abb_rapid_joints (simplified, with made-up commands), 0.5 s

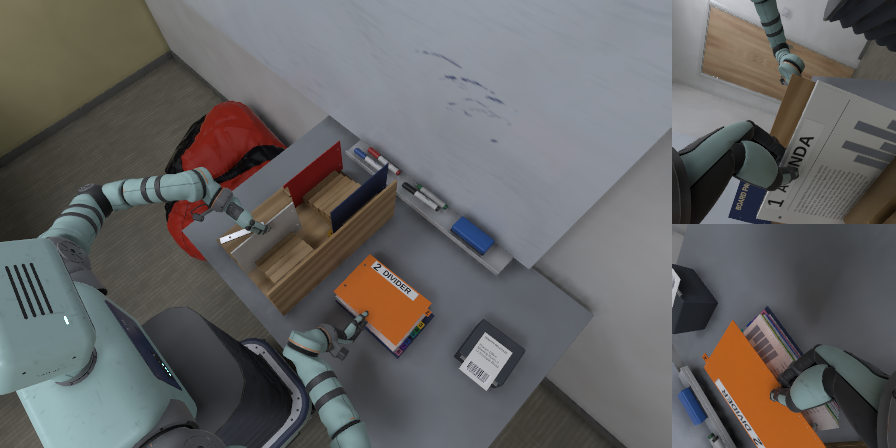R joints 43 51 -72 120 27 -95 -72, 481 -193 840, 100 4 -7, -6 -21 -98, 0, tips 13 35 104, 17 44 105, 3 41 105. L joints 25 57 -25 119 104 -53 -45, 438 142 928, 40 -32 -86, 1 94 -35, 0, tips 12 -32 104, 17 -44 104, 3 -45 106. Torso joints 253. Base. Camera 308 -381 1872, 26 37 -89, 73 -68 -8
T_ROB_R: MoveAbsJ [42.7,51.2,-72.1,119.8,26.7,-95.5,-72.4], v10, fine, tool0;
T_ROB_R: g_MoveTo 0.0;
T_ROB_R: Set_thumb [12.7,34.5,103.8];
T_ROB_R: Set_index [16.6,43.7,104.7];
T_ROB_R: Set_middle [3.1,41.3,104.7];
T_ROB_L: MoveAbsJ [25.0,56.6,-24.8,118.9,103.7,-53.1,-44.6], v10, fine, tool0;
T_ROB_L: g_MoveTo 0.0;
T_ROB_L: Set_thumb [12.2,-32.3,103.9];
T_ROB_L: Set_index [16.7,-43.7,104.4];
T_ROB_L: Set_middle [3.4,-45.4,105.6];
Set_torso [253.0];
Set_base [0.0,0.0,0.0];

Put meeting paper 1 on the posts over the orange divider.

T_ROB_R: MoveAbsJ [42.5,50.7,-72.5,119.3,25.7,-96.9,-72.4], v10, fine, tool0;
T_ROB_R: Set_thumb [12.2,62.5,87.8];
T_ROB_R: Set_index [16.4,26.4,95.7];
T_ROB_R: Set_middle [4.6,29.3,97.3];
T_ROB_L: MoveAbsJ [30.0,59.5,-27.1,121.7,99.9,-56.0,-35.7], v40, fine, tool0;
T_ROB_L: Set_thumb [14.6,-48.7,97.2];
T_ROB_L: Set_index [16.5,-35.5,101.0];
T_ROB_L: Set_middle [4.0,-38.4,101.5];
